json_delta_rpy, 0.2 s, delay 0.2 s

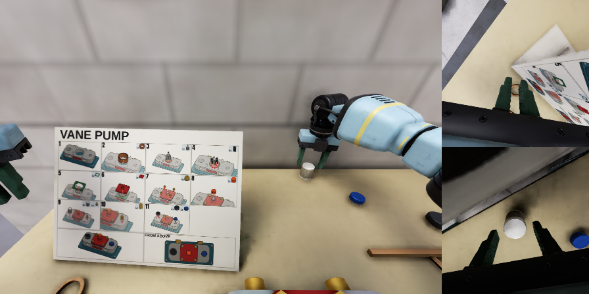R 696 -321 66, 1 -2 -100, -26 -97 2, 60. L 441 386 186, 1 0 -100, 50 -87 0, 14. Base. Camera 236 0 408, 86 0 -51, 0 -100 0

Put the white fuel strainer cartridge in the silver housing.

{}
